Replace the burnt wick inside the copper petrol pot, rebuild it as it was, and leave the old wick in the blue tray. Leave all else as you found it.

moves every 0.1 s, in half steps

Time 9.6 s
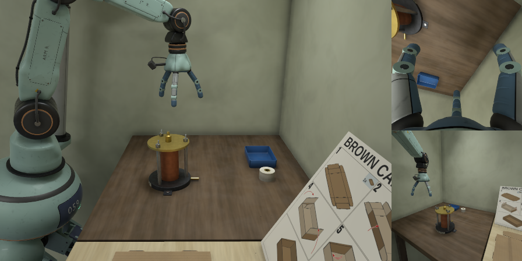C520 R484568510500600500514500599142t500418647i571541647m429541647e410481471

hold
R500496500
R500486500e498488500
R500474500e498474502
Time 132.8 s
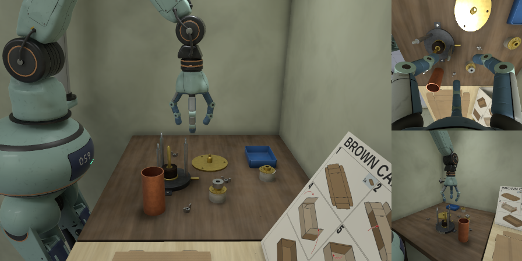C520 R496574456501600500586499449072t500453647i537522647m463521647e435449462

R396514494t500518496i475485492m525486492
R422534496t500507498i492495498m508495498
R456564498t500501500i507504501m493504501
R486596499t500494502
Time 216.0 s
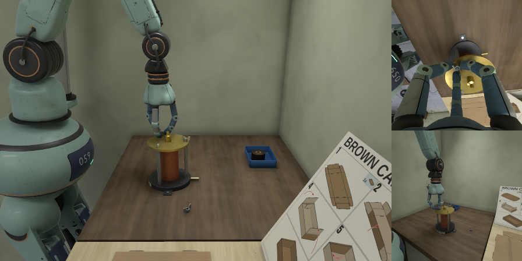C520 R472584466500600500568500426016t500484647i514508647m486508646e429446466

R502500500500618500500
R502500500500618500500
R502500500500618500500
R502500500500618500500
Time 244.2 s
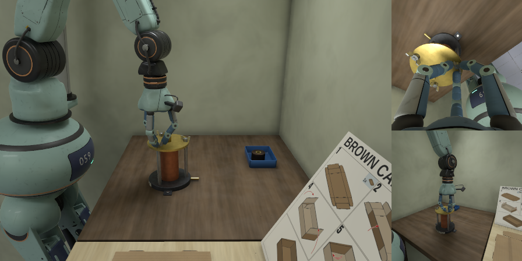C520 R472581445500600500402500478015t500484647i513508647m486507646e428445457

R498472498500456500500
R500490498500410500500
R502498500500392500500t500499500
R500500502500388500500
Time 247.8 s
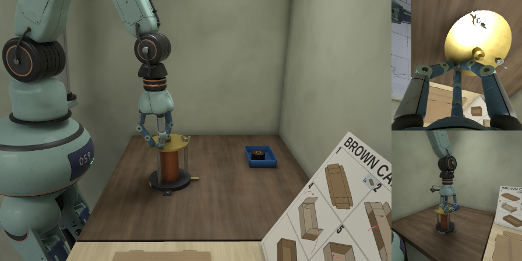C520 R472584445500600500599500483016t500484646i513508647m487510647e429446457

R498500500500618502500m499496499
R498500500500620502500m499495499
R500500500500618500500
R498500500500618500500
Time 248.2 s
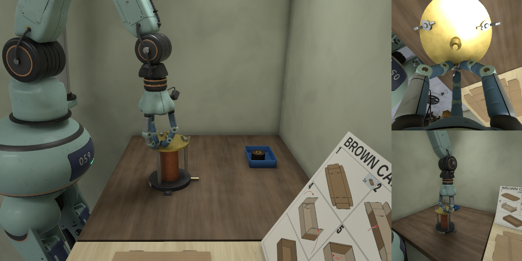C520 R472584445500600500540500408016t500484646i513508647m486508647e430446457

R498500502500620500500
R498500502500620500500
R500500502500618500500
R500500502500620500500
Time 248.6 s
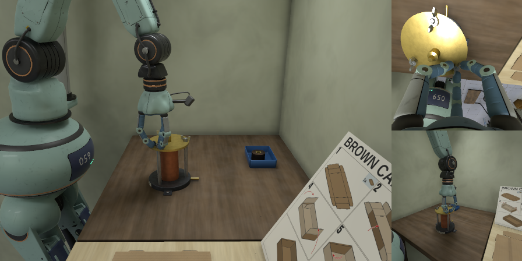C520 R472584445500600500462500407016t500484646i513508647m486508647e430446457

R500500502500618500500
R500496502498610500500m500496500
R500478500498570500500
R502464500500516500500
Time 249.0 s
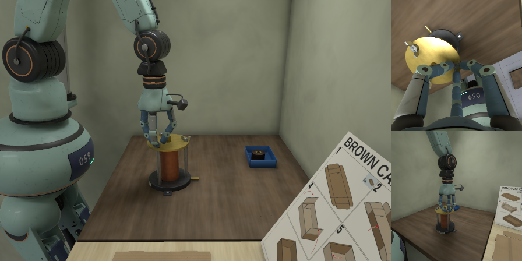C520 R472581445500600500409500458016t500484646i513508647m485508647e428445457

R502470500500454500500
R500490500500406500500m501499499
R502500500500388500500m501502500
R500500500500384500500m500503500
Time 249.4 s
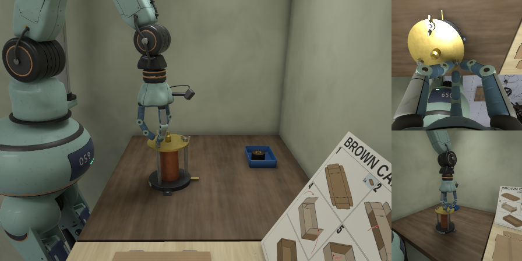C520 R472579445500600500457500410015t500484646i513508647m487506646e425444458

R500500500502386500500
R500500500502384500500
R500500500500384500500m500501500
R500500500500384500500
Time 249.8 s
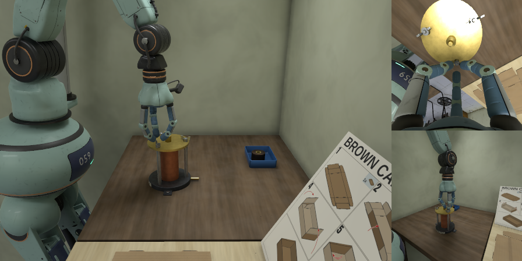C520 R472579445500600500542500409016t500484646i513508647m486508647e425444458

R500500500500384500500
R500500500500386500500
R500500500500384500500
R500500500500384500500
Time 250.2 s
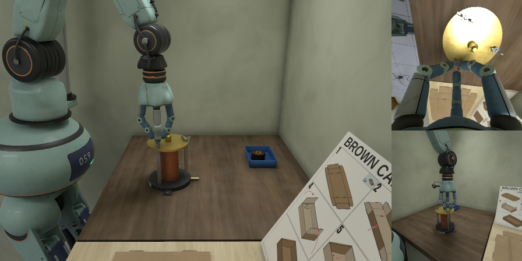C520 R472579445500600500597500475016t500484646i513508647m486508647e425444458

R500500500500384500500
R500500500500386500500
R500500500500386500500
R500500500500384500500
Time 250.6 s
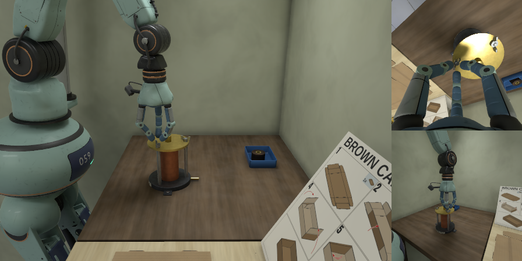C520 R472579445500600500582500558016t500484646i513508647m486508647e425444458

R500500500500384500500
R500500500500382500500
R500500500500382500500
R500500500500384500500
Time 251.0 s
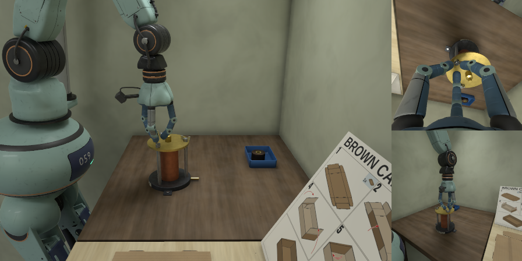C520 R472579445500600500507500600016t500484646i513508647m486508647e425444458

R500500500500386500500
R500500500500382500500
R500500500500382500500
R500500500500392500500
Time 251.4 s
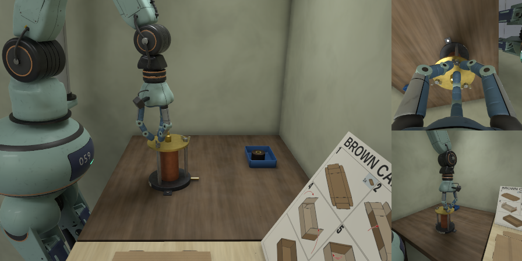C520 R472579445500600500427500569016t500484646i513508647m486508647e425444458

R500500500500434500500
R500500500500478500500
hold
hold
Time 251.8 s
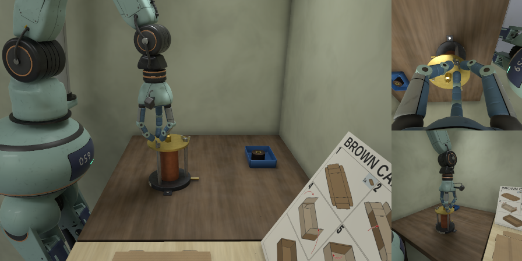C520 R472579445500600500416500553016t500484646i513508647m486508647e425444458

R500512500500500500500
R500522500500498500500
R500524500
R500522500500506500500
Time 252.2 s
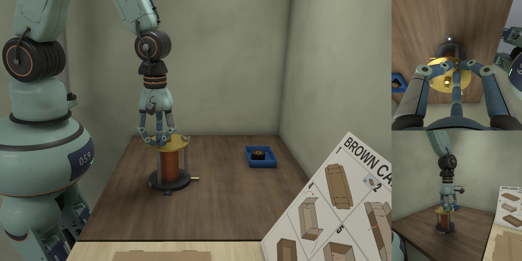C520 R472583445500600500415500553016t500484646i513508647m486508647e428446457

R498514500500546500500
R498504500500588500500
R498500500500606500500
R498500500500608500500t500501500
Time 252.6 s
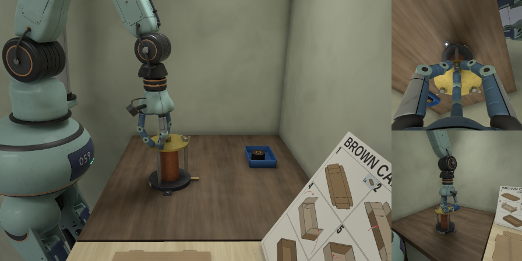C520 R472584445500600500455500589016t500483647i513508647m486508647e430446457

R498500500500610500500
R500500500500610500500
R500500500500610500500
R500500500500610500500
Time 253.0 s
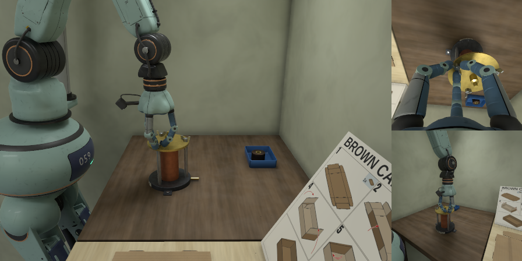C520 R472584445500600500535500594016t500484647i513508647m486508647e429446457

R498500502500612502500t500502500
R500500502500610502500
R500500500500608500500
R500500500500610500500
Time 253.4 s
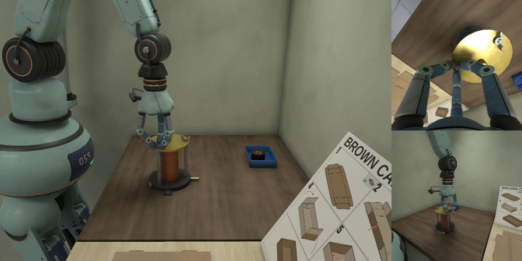C520 R472584445499600500596500526016t500484647i513508647m486508647e430446457

R500500502500610500500
R500502502500610500500
R502500500500612500500
R502500500500610500500t500501499
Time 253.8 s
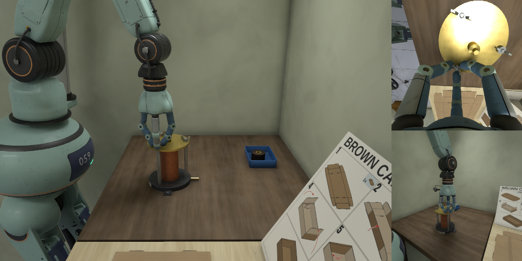C520 R472584445499600500584501446016t500484647i513508647m486508647e430446457

R502500500498610500500
R500500500498610500500
R502500500500610500500
R502500500500612500500
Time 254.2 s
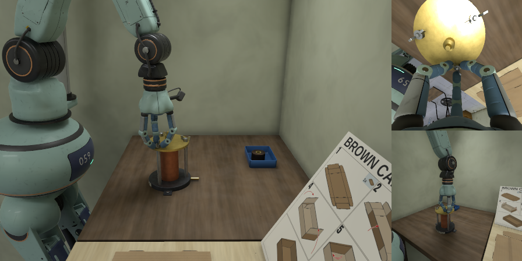C520 R472584445499600500516500401016t500484647i513508647m486508647e430446457

R502500500500610500500t500502499
R500500500500608500500
R500500500498610500500
R500500498498612500500
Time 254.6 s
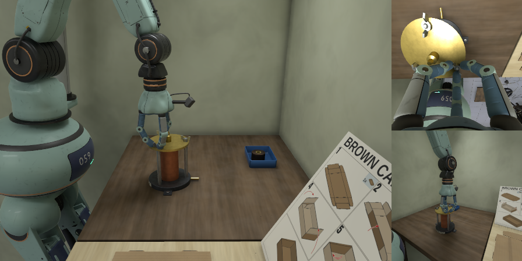C520 R472584445499600500439500421016t500484647i513508647m486508647e430446457

R500500498500612500500
R500500498500610500500
R500500498500610500500
R500500500500602500500
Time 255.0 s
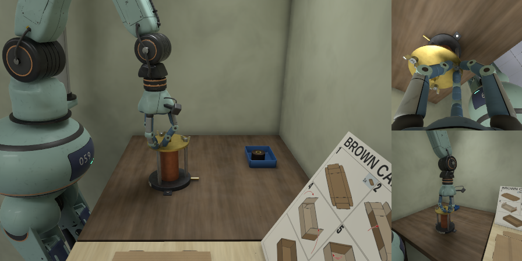C520 R472584445500600500400500492016t500484647i513508647m486508647e430446457

R500500498500566500500t500503499
hold
R498500498
hold
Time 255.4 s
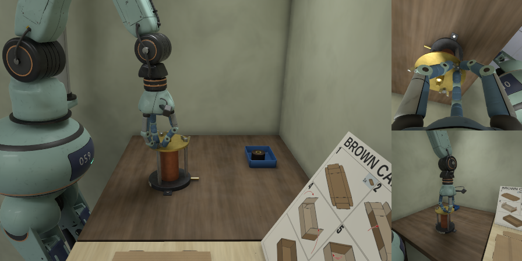C520 R472584445500600500401500511016t500484647i513508647m486508647e430446457

Rt500499499i503501500m497502500
Rt500498499
Rt500498499i503501500
Rt500498499
Rt500499500
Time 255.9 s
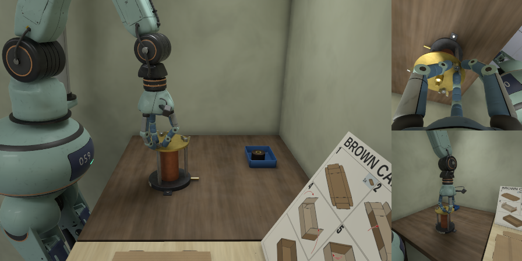C520 R472584445500600500401500511022t500481646i516509647m483510647e429446457

R500490500t500499500
R500474500
R498454500
R500436500t500500501
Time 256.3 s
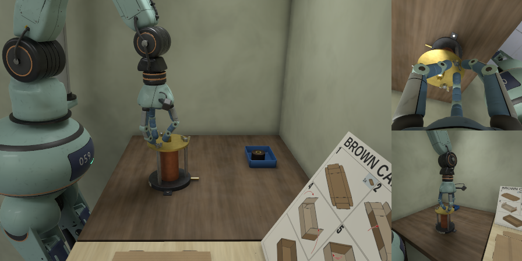C520 R472578445500600500401500511023t500480646i517509647m483510647e425444458

R500450500
hold
hold
hold
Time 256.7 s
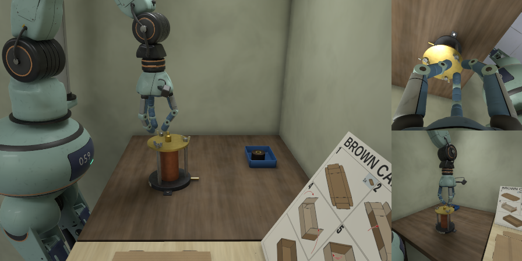C520 R472572445500600500401500511023t500480647i517509647m483510647e419442459

R490476503500498500500t500497500i503502500m497502500
R477448506500494500500t500485500i513508500m487508500
R465424509500490500500t500474500i523514500m477513500
R461414509500488500500t500466500i531518500m470517500
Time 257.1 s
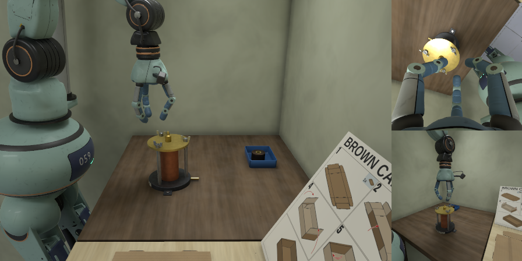C520 R468562446500600500400500506049t500466647i527516647m473516647e408438462

R467428507500490502500t500463500i534519500m467519500
R477450506500494502500t500463499i534519499m466520499
R490474503500496502500
Rt500487499
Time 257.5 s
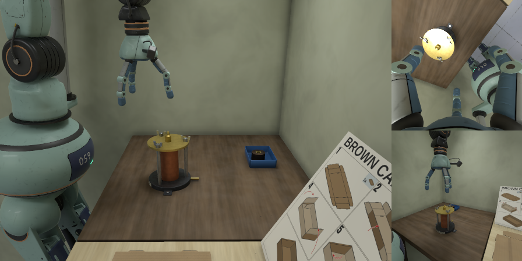C520 R462550447500600500400500501140t500421647i567539647m433539647e395436466

R500500500
Rt500499500
hold
hold
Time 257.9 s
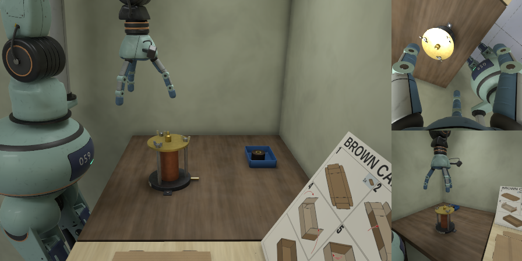C520 R462550447500600500400500501142t500417647i570540646m429541646e395436466

hold
hold
hold
hold
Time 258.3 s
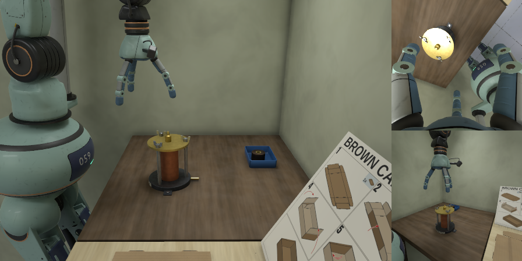C520 R462550447499600500400499501142t500417647i570540646m429541646e395436466

hold
hold
hold
hold
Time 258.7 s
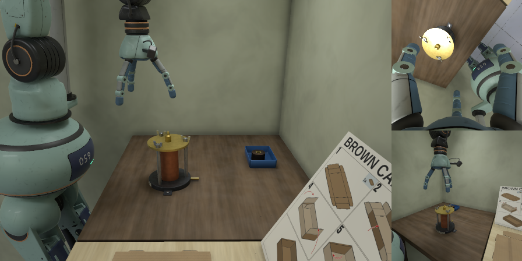C520 R462550447499600500400499501142t500417647i570540646m429541646e395436466

done
